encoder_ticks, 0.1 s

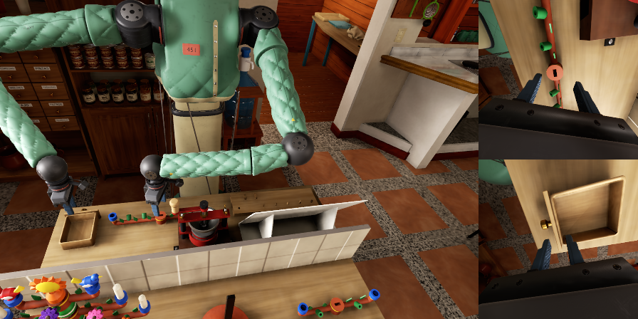R joints 55 86 -100 119 -119 53 -49, 442 -548 84, 0 0 -100, 100 3 0, 30. L joints 63 8 -102 103 59 -82 -9, 495 -214 103, 0 0 -100, 94 -34 0, 63. Torso joints 889. Base. Camera 1236 -127 975, -73 21 -65, 21 97 9
2668,3030,915,3401,698,2649,1490,30,2760,2137,886,3223,2722,1113,1941,63,889,0,0,2048

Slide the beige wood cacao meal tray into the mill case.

2668,3030,915,3401,698,2649,1490,30,2739,2133,881,3214,2696,1118,1987,63,889,0,0,2048
